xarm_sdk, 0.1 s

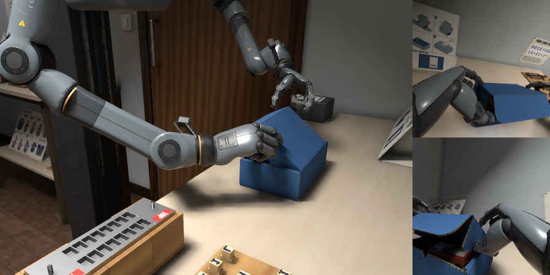R 480 -156 103, 54 67 -51, 77 -13 63, 17, tips 17 24 124, 26 72 125, 6 44 74, -13 41 66. L 500 73 142, -15 -75 -64, -99 12 10, 47, tips 17 -3 124, 27 -89 125, 6 -44 75, -13 -41 67. Base. Camera 577 -831 376, -32 88 -34, 94 33 -1
right.set_servo_cartesian([480.1, -155.9, 103.0, 129.4, -35.8, 115.8])
right.set_gripper_position(154)
right.move_thumb(16.7, 24.0, 123.6)
right.move_index(25.8, 72.1, 125.2)
right.move_middle(5.6, 43.7, 73.8)
right.move_ring(-13.2, 40.7, 65.5)
left.set_servo_cartesian([499.8, 73.5, 142.0, 171.5, -49.4, -90.4])
left.set_gripper_position(412)
left.move_thumb(17.0, -3.3, 123.7)
left.move_index(27.4, -88.7, 124.9)
left.move_middle(5.6, -43.9, 75.0)
left.move_ring(-13.1, -40.6, 66.5)
base.move(0.0, 0.0, 0.0)

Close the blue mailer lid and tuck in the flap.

right.set_servo_cartesian([480.1, -155.4, 102.5, 129.4, -35.8, 115.7])
right.set_gripper_position(139)
right.move_thumb(17.5, 24.3, 123.7)
right.move_index(25.7, 69.5, 124.6)
right.move_middle(5.6, 43.7, 73.9)
right.move_ring(-13.2, 40.7, 64.8)
left.set_servo_cartesian([486.8, 40.2, 135.9, 171.5, -49.4, -90.9])
left.set_gripper_position(413)
left.move_thumb(16.3, -3.2, 123.8)
left.move_index(27.3, -88.9, 124.9)
left.move_middle(5.6, -43.9, 75.1)
left.move_ring(-13.2, -40.6, 66.6)
